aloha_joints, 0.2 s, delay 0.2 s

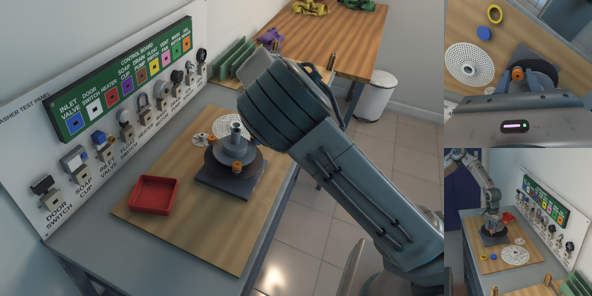R joints -14 52 -67 99 53 67 71, 516 -252 964, 0 0 -100, -65 76 0, 34. Torso joints 533. Base. Camera 275 358 1527, 36 -63 -69, -85 -53 4
[-0.252, 0.909, -1.175, 1.728, 0.917, 1.167, 1.234, 0.31, 0.533, 0.000, 0.000, 0.000]

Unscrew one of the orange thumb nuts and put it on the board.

[-0.261, 0.923, -1.193, 1.728, 0.934, 1.178, 1.362, 0.04, 0.533, 0.000, 0.000, 0.000]
